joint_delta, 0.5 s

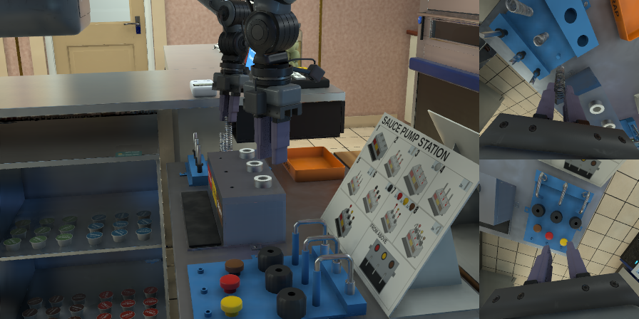R joints 97 68 -110 111 -77 -2 -77, 415 -384 273, 0 0 -100, 49 -87 0, 29. L joints 91 47 -118 101 -61 5 8, 428 252 187, -12 -12 -98, 71 -71 0, 20. Torso joints 580. Base. Camera 217 -1286 561, 15 94 -31, 99 -16 -2

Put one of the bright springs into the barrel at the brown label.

R501500500500499500500500 L554432585557423539699495 B500500500
